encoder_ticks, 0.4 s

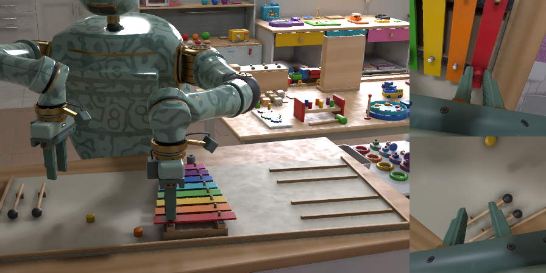R joints 116 6 -97 70 -111 109 -56, 565 -1 959, 0 0 -100, 100 -10 0, 36. L joints 103 33 -82 61 126 -119 -4, 649 272 926, 1 0 -100, 96 29 1, 17. Torso joints 220. Base. Camera 1627 495 1456, -93 -15 -35, -16 99 0
3369,2113,948,2840,780,3285,1408,36,3225,2418,1112,2747,3483,699,1998,17,220,0,0,2048

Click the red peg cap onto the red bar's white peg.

3371,2112,949,2839,781,3287,1407,36,3226,2416,1109,2744,3490,693,2002,0,219,0,0,2048
